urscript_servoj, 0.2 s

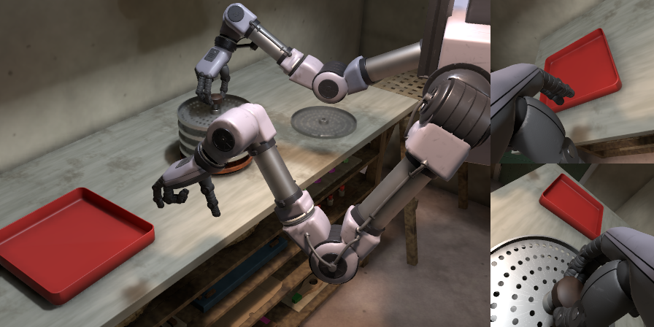R joints 56 0 68 35 -105 -52, 663 -180 200, 0 -1 -100, 39 92 -1, 34, tips 16 22 124, 23 71 125, 5 71 125, -12 42 56, -28 39 52. L joints 25 13 123 13 -110 7, 511 314 200, 0 0 -100, -100 0 0, 96, tips 15 12 123, 26 -105 124, 5 -106 125, -11 -40 66, -27 -38 60. Torso joints 459. Base. Camera 78 1135 866, 30 -80 -52, -94 -35 -1
servoj([0.9855, 0.0087, 1.1865, 0.6032, -1.8326, -0.9144]) # right
rq_move(165) # right
set_thumb([0.016, 0.022, 0.124]) # right
set_index([0.023, 0.071, 0.125]) # right
set_middle([0.005, 0.071, 0.125]) # right
set_ring([-0.012, 0.042, 0.056]) # right
set_little([-0.028, 0.039, 0.052]) # right
servoj([0.4330, 0.2200, 2.1450, 0.2287, -1.9176, 0.1268]) # left
rq_move(0) # left
set_thumb([0.015, 0.012, 0.123]) # left
set_index([0.026, -0.105, 0.124]) # left
set_middle([0.005, -0.106, 0.125]) # left
set_ring([-0.011, -0.040, 0.066]) # left
set_little([-0.027, -0.038, 0.060]) # left
set_torso([0.459])
set_base([0.000, 0.000, 0.0000])

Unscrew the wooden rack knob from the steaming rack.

servoj([1.1378, 0.0226, 0.8974, 0.7006, -1.9139, -1.2620]) # right
rq_move(203) # right
set_thumb([0.018, 0.049, 0.116]) # right
set_index([0.022, 0.057, 0.122]) # right
set_middle([0.005, 0.058, 0.120]) # right
set_little([-0.028, 0.040, 0.051]) # right
servoj([0.4345, 0.2201, 2.1434, 0.2289, -1.9181, 0.1264]) # left
set_little([-0.027, -0.037, 0.060]) # left
set_base([0.000, 0.000, 0.0001])
